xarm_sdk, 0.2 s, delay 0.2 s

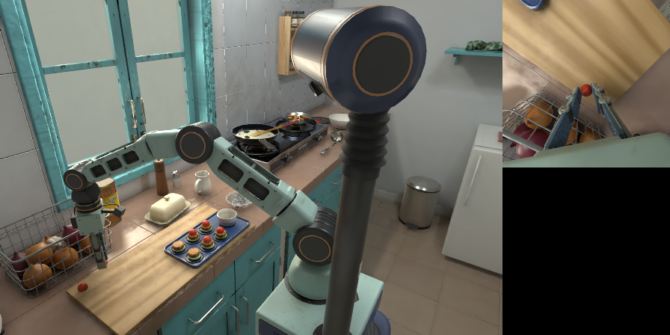R 616 236 79, 0 0 -100, -80 60 0, 27. Base. Camera -209 618 750, 52 -74 -42, -82 -58 0
arm.set_servo_cartesian([616.1, 235.6, 79.2, -179.9, 0.0, -126.8])
arm.set_gripper_position(163)
base.move(0.0, 0.0, 0.0)

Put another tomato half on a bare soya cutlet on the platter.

arm.set_servo_cartesian([571.2, 159.2, 89.3, -180.0, 0.0, -126.8])
base.move(0.0, -0.1, 0.0)
